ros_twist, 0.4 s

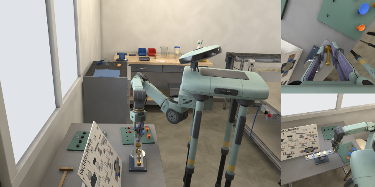R 441 205 120, 0 0 -100, -69 -73 0, 20. Base. Camera 183 1428 860, 19 -91 -36, -98 -21 4

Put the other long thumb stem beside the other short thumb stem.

twist: {linear: {x: 0.001, y: 0.000, z: 0.000}, angular: {x: 0.00, y: 0.00, z: 0.13}}
gripper: {position: 0.030}
cmd_vel: {linear: {x: 0.000, y: 0.000}, angular: {z: 0.000}}
